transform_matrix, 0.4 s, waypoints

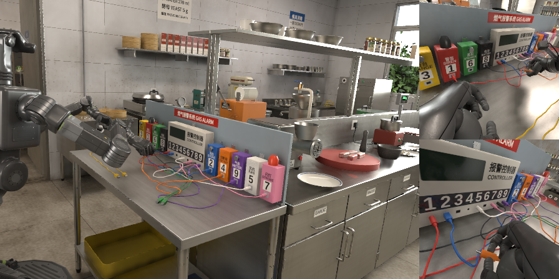R 536 -366 55, 42 -7 -90, 14 -98 15, 0, tips 17 35 106, 19 56 107, 6 45 63, -10 43 56, -22 42 51. L 580 -22 137, -47 -47 -74, -71 71 0, 10, tips 17 -29 107, 17 -65 108, 6 -43 75, -10 -40 67, -22 -39 59. Base. Camera -823 -1369 526, 88 42 -21, 44 -89 6
right matrix: 0.894 0.142 0.425 0.536 0.190 -0.979 -0.073 -0.366 0.406 0.146 -0.902 0.055; gripper: 0.000; thumb: 0.017 0.035 0.106; index: 0.019 0.056 0.107; middle: 0.006 0.045 0.063; ring: -0.010 0.043 0.056; little: -0.022 0.042 0.051
left matrix: -0.530 -0.706 -0.471 0.580 -0.523 0.709 -0.474 -0.022 0.668 -0.004 -0.744 0.137; gripper: 0.010; thumb: 0.017 -0.029 0.107; index: 0.017 -0.065 0.108; middle: 0.006 -0.043 0.075; ring: -0.010 -0.040 0.067; little: -0.022 -0.039 0.059
base: 0.000 0.000 0.000

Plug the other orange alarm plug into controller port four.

right matrix: 0.915 -0.139 0.378 0.555 -0.051 -0.971 -0.234 -0.388 0.400 0.194 -0.896 0.055; thumb: 0.020 0.043 0.102; index: 0.020 0.049 0.103; middle: 0.006 0.045 0.062; ring: -0.010 0.044 0.055
left matrix: -0.529 -0.706 -0.471 0.581 -0.524 0.709 -0.473 -0.022 0.668 -0.004 -0.744 0.137; thumb: 0.017 -0.030 0.106; middle: 0.006 -0.044 0.075; little: -0.021 -0.039 0.059
